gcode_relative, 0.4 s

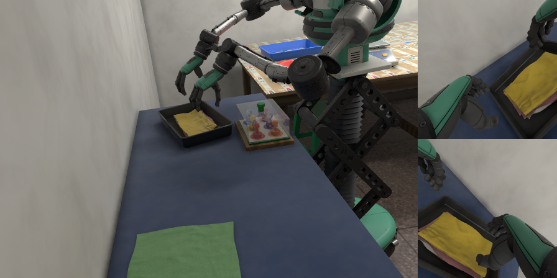R 546 -164 149, 2 5 -100, 96 29 4, 57, tips 15 11 124, 21 83 125, 4 83 125, -12 84 122, -28 86 109. L 505 32 152, 2 -4 -100, -100 -7 -2, 58, tips 15 -10 124, 21 -83 125, 4 -83 125, -13 -83 121, -27 -86 110. Base. Camera 583 1237 608, -5 -90 -44, -99 11 -11

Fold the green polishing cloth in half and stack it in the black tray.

T1 G91 G1 X17.8 Y76.1 Z10.1 A0.0 B0.5 C-3.3 S57.5
T1 M100 (little) 0.2 0.9 0.0
T2 G91 G1 X31.3 Y77.3 Z10.3 A-0.5 B0.1 C-3.7 S58.2
